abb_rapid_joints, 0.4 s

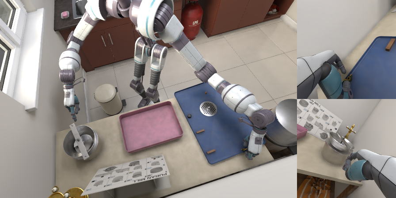R joints 40 44 -39 117 33 -52 20, 656 -118 102, 22 14 -97, 83 50 26, 0, tips 45 96 117, 40 136 150, 8 50 80. L joints 4 36 67 75 48 -72 -35, 267 951 22, -1 0 -100, -88 -47 1, 14, tips 24 -34 133, 26 -82 135, 9 -54 93. Torso joints 514. Base. Camera 752 675 1113, -37 -35 -86, -56 83 -9
T_ROB_R: MoveAbsJ [40.2,43.9,-38.9,116.9,33.1,-52.0,19.9], vmax, fine, tool0;
T_ROB_R: g_MoveTo 0.0;
T_ROB_R: Set_thumb [44.8,96.1,117.4];
T_ROB_R: Set_index [40.2,136.4,149.5];
T_ROB_R: Set_middle [7.8,50.1,80.4];
T_ROB_L: MoveAbsJ [4.1,35.7,66.6,75.5,47.9,-71.8,-35.4], vmax, fine, tool0;
T_ROB_L: g_MoveTo 13.9;
T_ROB_L: Set_thumb [24.5,-34.0,132.8];
T_ROB_L: Set_index [25.9,-82.2,134.8];
T_ROB_L: Set_middle [8.7,-54.3,93.1];
Set_torso [513.8];
Set_base [0.0,0.0,0.0];

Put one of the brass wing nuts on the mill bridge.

T_ROB_R: Set_thumb [44.8,95.9,117.5];
T_ROB_R: Set_index [40.3,135.7,149.1];
T_ROB_R: Set_middle [7.8,50.1,80.3];
T_ROB_L: MoveAbsJ [3.4,36.8,67.4,77.7,48.2,-74.2,-33.5], vmax, fine, tool0;
T_ROB_L: g_MoveTo 13.6;
T_ROB_L: Set_thumb [24.5,-33.7,132.8];
T_ROB_L: Set_index [25.9,-82.3,134.7];
T_ROB_L: Set_middle [8.7,-54.3,93.2];
Set_base [0.1,-0.1,0.0];
